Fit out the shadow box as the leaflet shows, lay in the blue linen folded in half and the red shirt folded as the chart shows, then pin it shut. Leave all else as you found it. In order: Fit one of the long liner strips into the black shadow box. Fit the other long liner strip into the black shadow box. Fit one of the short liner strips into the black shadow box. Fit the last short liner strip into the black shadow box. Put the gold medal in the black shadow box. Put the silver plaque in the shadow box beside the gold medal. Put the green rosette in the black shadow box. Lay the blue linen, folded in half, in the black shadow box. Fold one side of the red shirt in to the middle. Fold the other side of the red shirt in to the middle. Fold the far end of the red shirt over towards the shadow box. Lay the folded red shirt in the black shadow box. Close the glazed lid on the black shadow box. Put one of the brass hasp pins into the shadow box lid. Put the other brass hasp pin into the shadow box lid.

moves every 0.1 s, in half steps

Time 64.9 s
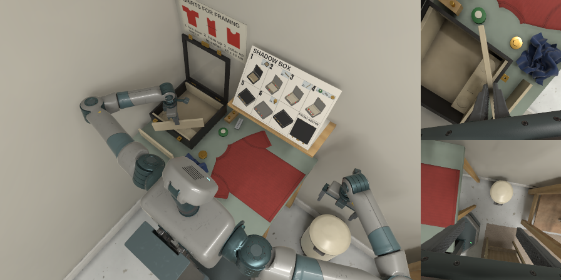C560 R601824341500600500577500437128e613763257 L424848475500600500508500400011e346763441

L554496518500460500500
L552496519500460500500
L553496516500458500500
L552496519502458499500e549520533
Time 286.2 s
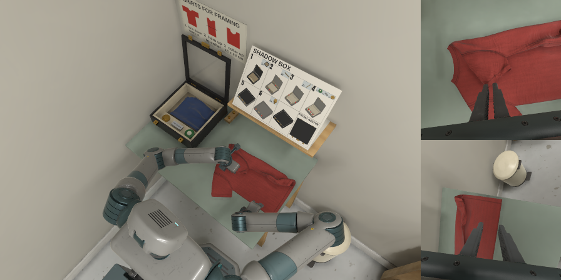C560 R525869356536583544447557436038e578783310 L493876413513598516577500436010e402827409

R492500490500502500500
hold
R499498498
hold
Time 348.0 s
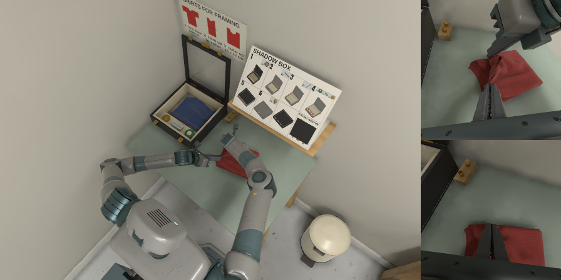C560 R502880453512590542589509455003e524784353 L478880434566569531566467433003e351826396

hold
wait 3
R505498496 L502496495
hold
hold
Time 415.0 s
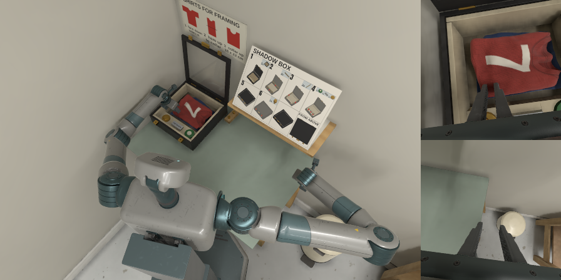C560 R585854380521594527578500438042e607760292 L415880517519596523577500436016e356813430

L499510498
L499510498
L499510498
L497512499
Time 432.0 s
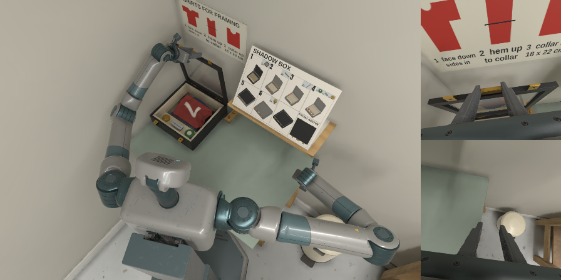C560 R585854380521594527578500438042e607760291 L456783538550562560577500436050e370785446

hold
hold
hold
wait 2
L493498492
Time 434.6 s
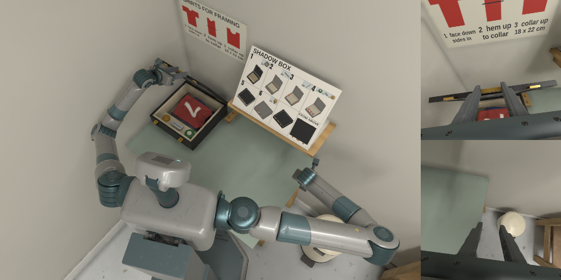C560 R585854380521594527578500438042e607760291 L436791515552557564577500436050e344800432

L476512471502500499500
L477510472502500499500
L477510474502500499500
L480510476
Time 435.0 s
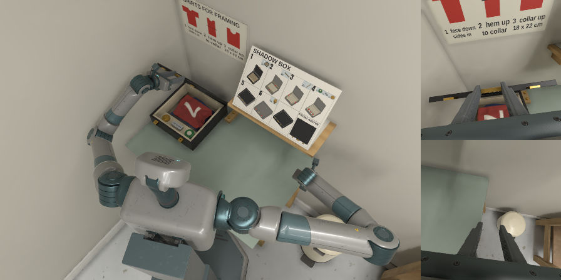C560 R585854380521594527578500438042e607760291 L433794510553555564577500436050e338803428

L481508477502500499500
L483508479
L485506482
hold
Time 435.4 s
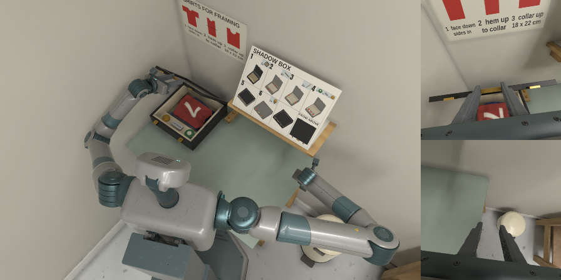C560 R585854380521594527578500438042e607760291 L431796508553554565577500436050e335805425

L493498492500500500500
hold
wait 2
L493498492
L489502489
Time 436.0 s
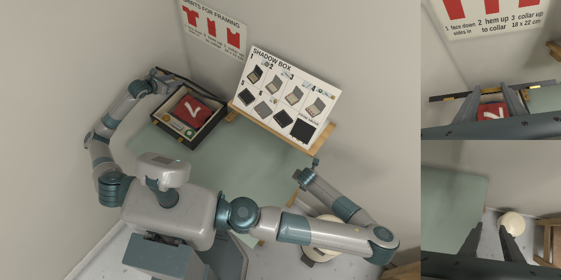C560 R585854380521594527578500438042e607760292 L431797507553554565577500436050e334805424

L485506484
L484508480502500499500
L481510479
L481512477502500499500
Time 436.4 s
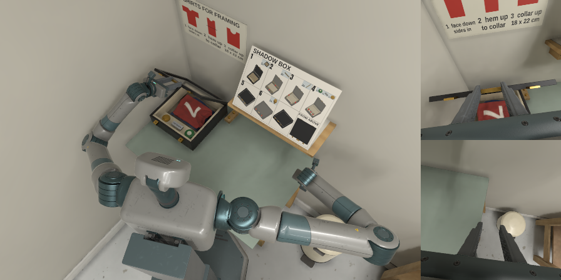C560 R585854380521594527578500438042e607760291 L429799505554553565577500436050e331807421

L481514477
L480516476502500499500
L480518476
L477520474502500499500
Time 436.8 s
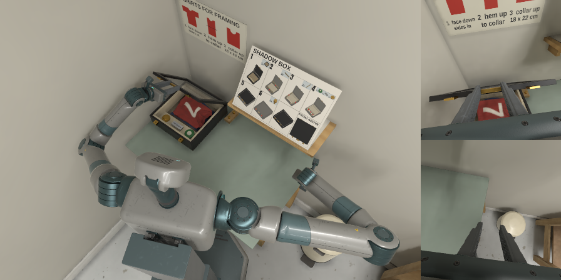C560 R585854380521594527578500438042e607760292 L426802502554552566577500436050e327809417

L477522472502500499500
L477524472
L477526472502500499500
L477526474502500499500
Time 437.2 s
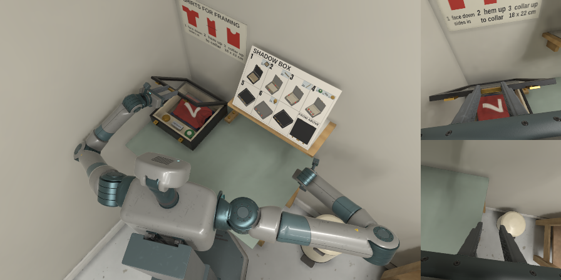C560 R585854380521594527578500438042e607760292 L422806497555551566577500436050e322811411

L477528474502500499500
L477530474502500499500
L477532474502500499500
L477532474502500499500
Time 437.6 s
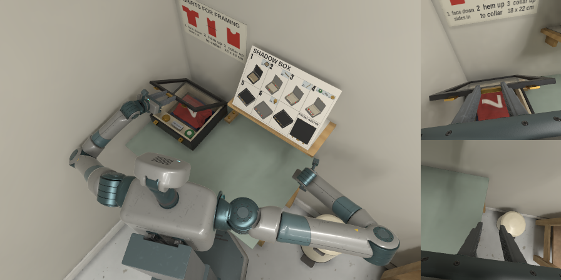C560 R585854380521594527578500438042e607760292 L419812493555549567577500436050e317813404

L480532476502500499500
L480532476502500499500
L481532477502500499500
L481534477502500499500
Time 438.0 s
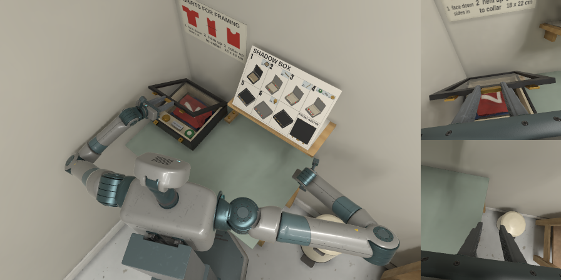C560 R585854380521594527578500438042e607760292 L416818490556548568577500436050e313814397

L481534479502500499500
L482534481502500499500
L485532482502500499500
L485532482502500499500
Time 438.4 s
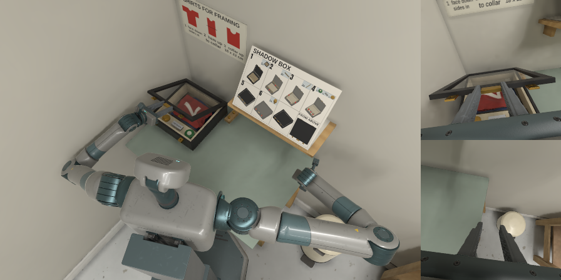C560 R585854380521594527578500438042e607760292 L413824486556546568577500436050e310816391

L485530484502500499500
L487528483502500499500
L488526485502500499500
L489526487502500499500
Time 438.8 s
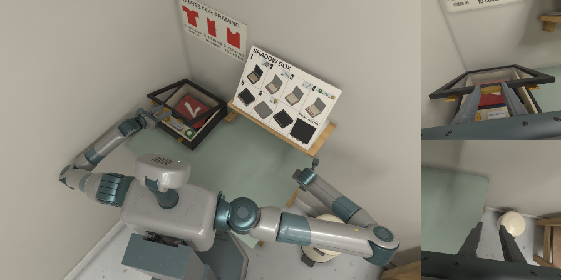C560 R585854380521594527578500438042e607760292 L411830484557545569577500436050e308817385

L489524489
L491522488
L492518490500500500500
L493514492
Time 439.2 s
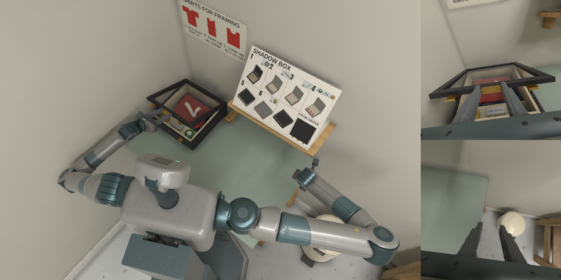C560 R585854380521594527578500438042e607760292 L410834482557544569577500436050e307818382

L493508494
L497504497500500500500
hold
hold
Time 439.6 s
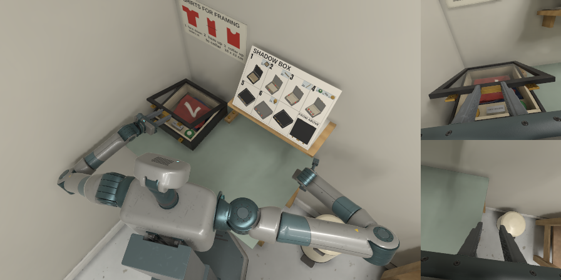C560 R585854380521594527578500438042e607760292 L410835482557544569577500436050e307819381

hold
L497502497
L496508495502500499500
L493516494
L493522492502500499500
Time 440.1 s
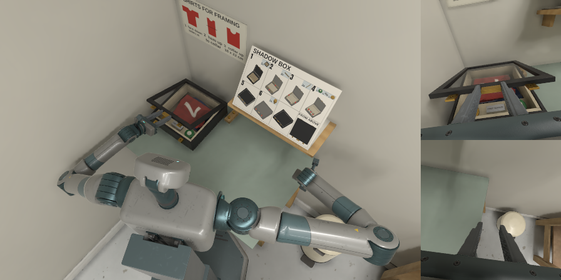C560 R585854380521594527578500438042e607760292 L409837481557543570577500436050e307819379

L493526492
L493528492502500499500
L493532492502500499500
L492536490502500499500
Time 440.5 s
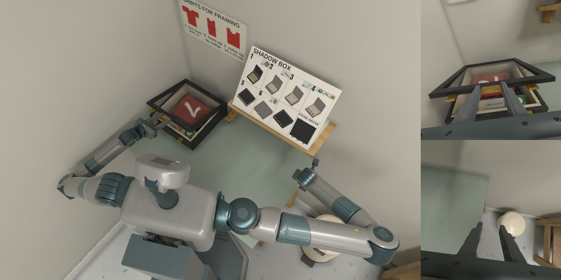C560 R585854380521594527578500438042e607760292 L408842480558542570577500436050e307821376

L492540490502500499500
L493540492502500499500
L493540492502500499500
L493540492502500499500
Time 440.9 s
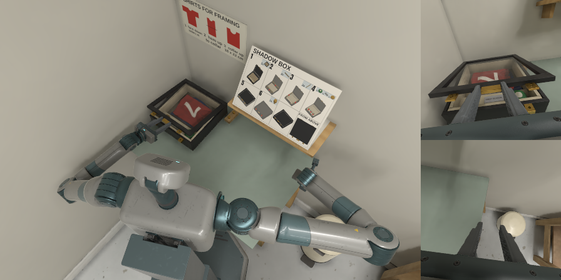C560 R585854380521594527578500438042e607760292 L407849478558540571577500436050e307823371

L493540494502500499500
L495540493502500499500
L496536495502500499500
L496534495502500499500
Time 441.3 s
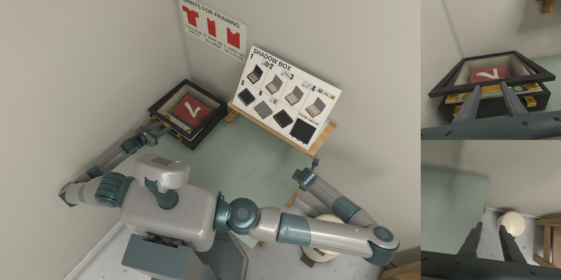C560 R585854380521594527578500438042e607760292 L406857477559539571577500436050e308826368

L497530497502500499500
L499526496502500499500
L499522498
L499518498
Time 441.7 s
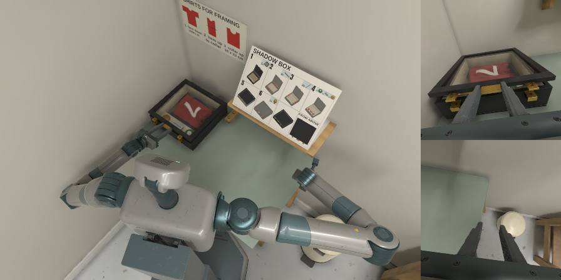C560 R585854380521594527578500438042e607760292 L405861477559538572577500436050e309828366

hold
L500502500500500500500
hold
L500498500
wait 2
L500498500
L500500500
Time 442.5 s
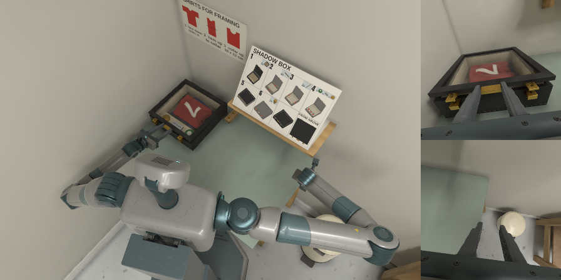C560 R585854380521594527578500438042e607760292 L405863477559538572577500436050e310828366

L500504500502500499500
L500506500
L500506500
L500506500
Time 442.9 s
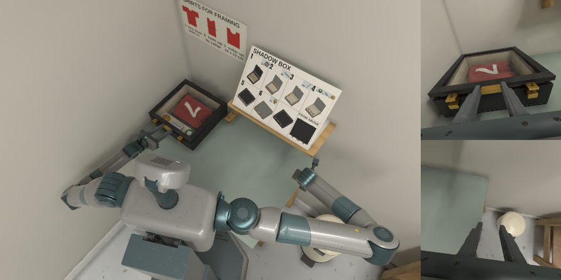C560 R585854380521594527578500438042e607760292 L405864477559537572577500436050e310829365

L500506500
L500506500
L502506499500500500500
L502506499
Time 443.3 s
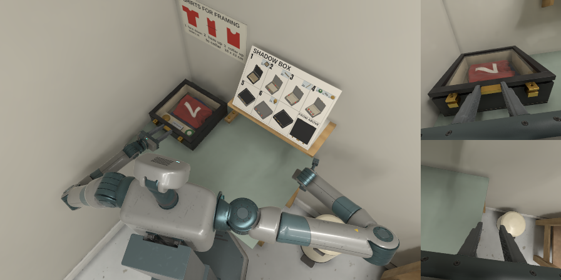C560 R585854380521594527578500438042e607760292 L405865477559537572577500436050e310829365

L502506499
L502506499
L502506499502500499500
L500506500
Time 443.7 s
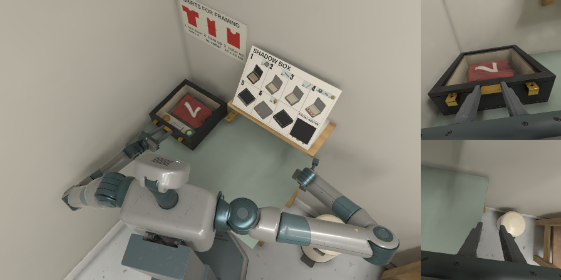C560 R585854380521594527578500438042e607760292 L405867477559537572577500437050e311830364

L500506500
L499496498
L500496500
hold
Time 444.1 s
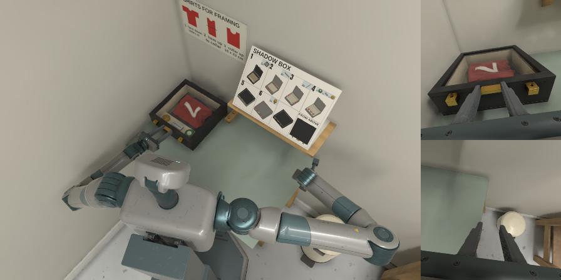C560 R585854380521594527578500438042e607760292 L405867477559536572577500436050e311830364

hold
hold
hold
L499496498500500500500
hold
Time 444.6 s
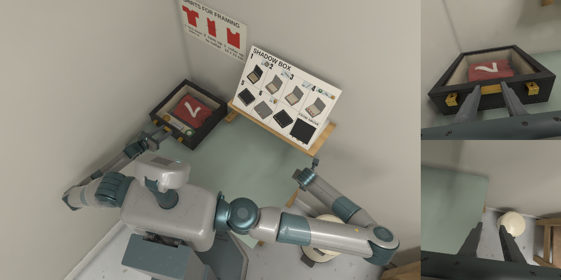C560 R585854380521594527578500438042e607760292 L405867477559537572577500436050e311830364

hold
L499498498
hold
L499500498500500500516
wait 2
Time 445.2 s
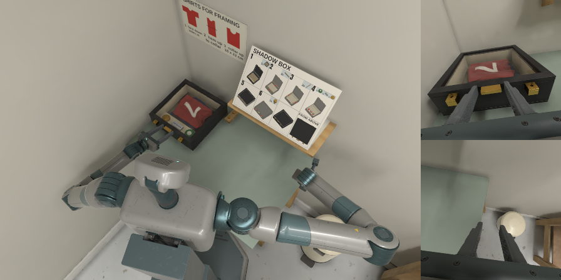C560 R585854380521594527578500438042e607760292 L405867477559537572577500436066e311830365

hold
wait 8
L500498500502500499500
hold
L500498500501500497500
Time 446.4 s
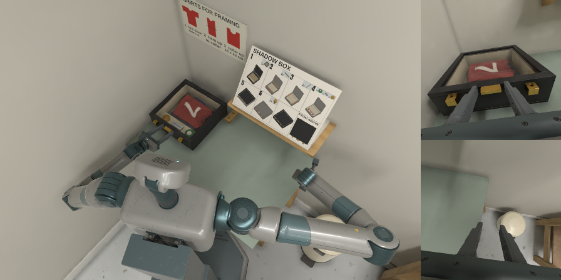C560 R585854380521594527578500438042e607760292 L405867477559536572577500436066e311830364

hold
L499498498
L499498498
L499496496
L494488489499500503500
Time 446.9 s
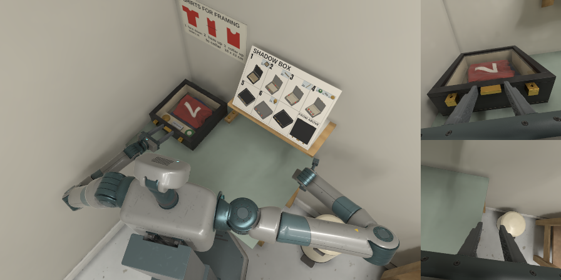C560 R585854380521594527578500438042e607760292 L406867477560536572577499436066e311830364

L487478482496500506500
L486470475492500507500
L492466473488502509493
L504462477483502513500
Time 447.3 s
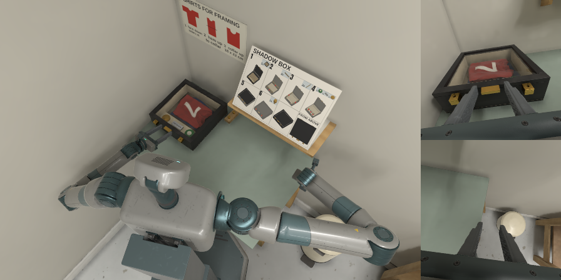C560 R585854380521594527578500438042e607760292 L404862473558541570577500436066e307826364

L517460483480500516489
L527460486477500519500
L531460486477500519495
L534462487477500519500
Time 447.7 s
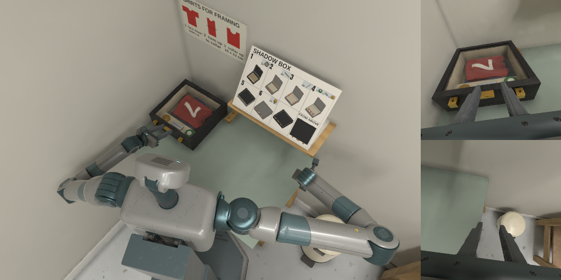C560 R585854380521594527578500438042e607760292 L408856471553555564577500436050e307823373

L540466487477500517495
L557472491477500517500
L575480495477500517495
L590486500479502519500
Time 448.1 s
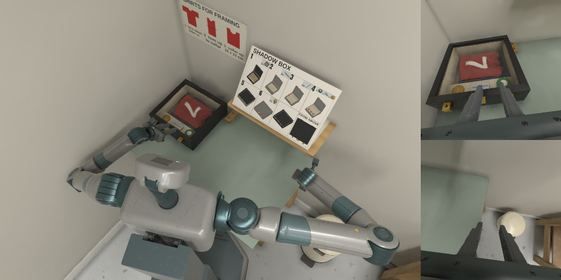C560 R585854380521594527578500437042e607760292 L417851469546569556577500437040e317825388

L595488502480502516500
L569490502485502512500
L536494499
hold
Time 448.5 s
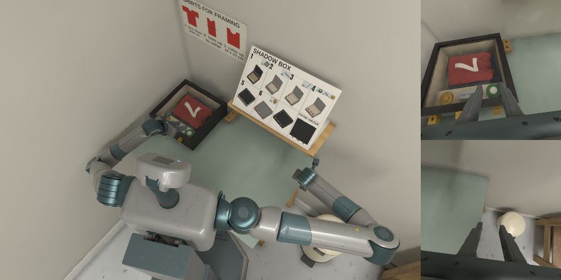C560 R585854380521594527578500438042e607760292 L430850470541577549577500436040e332829402

hold
hold
hold
hold
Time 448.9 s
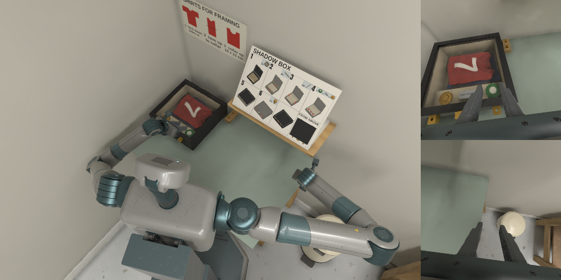C560 R585854380521594527578500438042e607760292 L430850470541578548577500436040e332829402

hold
hold
L497498499
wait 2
L537508503498498501497
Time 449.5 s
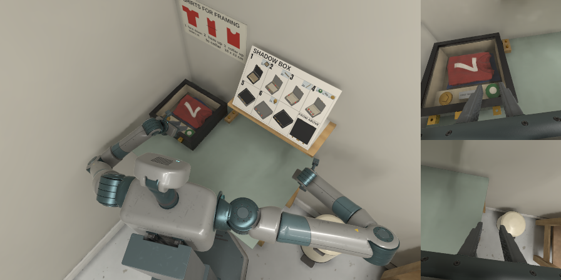C560 R585854380521594527578500438042e607760292 L430850470541577548577500436040e332829402

L578516507497498503495
L611522509495500504500
L617524509494500507500
L617524509494500507500
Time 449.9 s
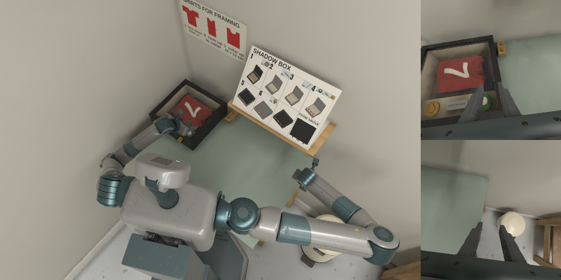C560 R585854380521594527578500438042e607760292 L446853472539580546577500436035e349834408

L613522511493500505497
L603526519
L593532531496500501500
L581538544
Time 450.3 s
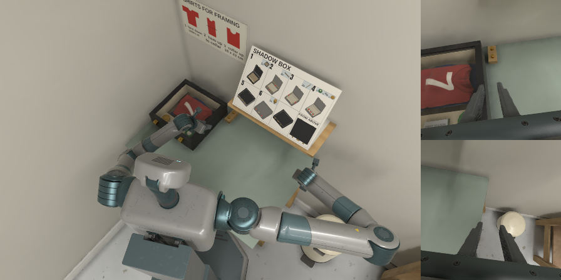C560 R585854380521594527578500438042e607760292 L465859475536582544577500436032e369836414

L576542553
L567544558
L563542559502500499497
L555538556502500499497
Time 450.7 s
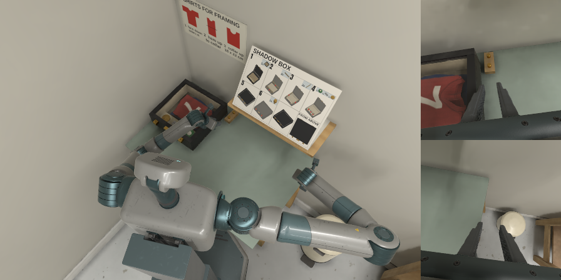C560 R585854380521594527578500438042e607760292 L478866485536583543577500436029e382835417

L550534552
L543530550
L537524546
L522514530
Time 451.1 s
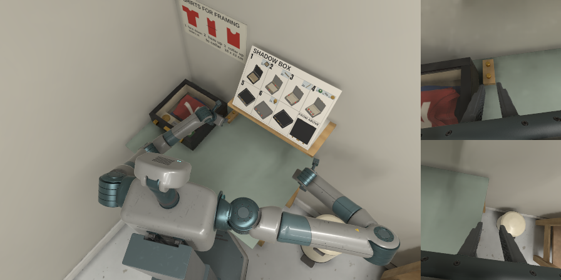C560 R585854380521594527578500438042e607760292 L487873494536583543577500436029e392832419

L508506514
L499500503
hold
hold
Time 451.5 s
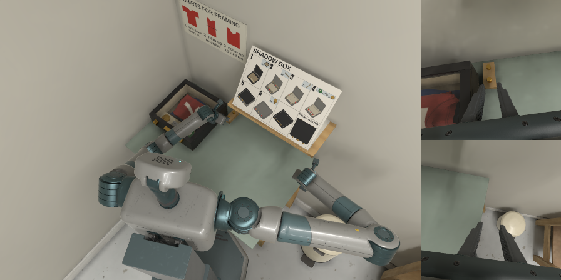C560 R585854380521594527578500438042e607760292 L489873496536582544577500436029e394832420

hold
hold
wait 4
L503504507
L508510516500500500497
